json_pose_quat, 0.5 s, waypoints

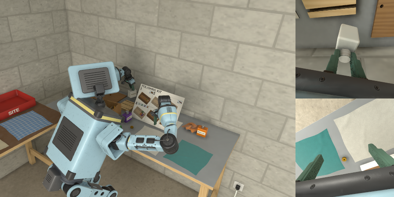R 411 -329 193, 0 0 -100, 1 100 0, 110. L 741 335 131, 34 -4 -94, 11 99 0, 26. Base. Camera -645 -1161 1137, 64 60 -48, 70 -71 6
{"right": {"position": [0.411, -0.329, 0.193], "rotation": [0.002, 0.004, 1.000, -0.002], "gripper": 0.110}, "left": {"position": [0.741, 0.335, 0.131], "rotation": [0.174, 0.056, 0.983, -0.011], "gripper": 0.026}, "base": [0.000, 0.000, 0.000]}

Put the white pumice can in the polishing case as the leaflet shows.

{"left": {"position": [0.665, 0.321, 0.207], "rotation": [0.175, 0.035, 0.984, -0.007], "gripper": 0.000}}
